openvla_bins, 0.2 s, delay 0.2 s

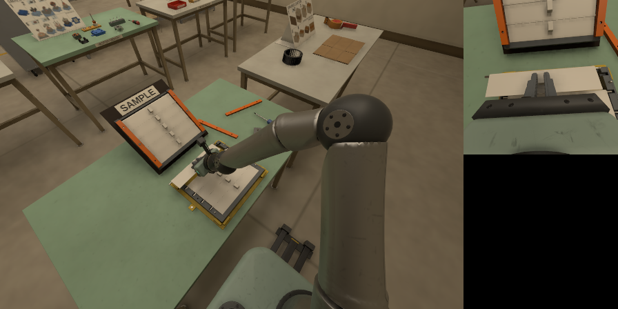R -146 31 761, -58 3 81, 62 -64 46, 13. Base. Camera 712, 0 -59 -81

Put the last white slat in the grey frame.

132 128 133 128 128 128 0 128 128 128
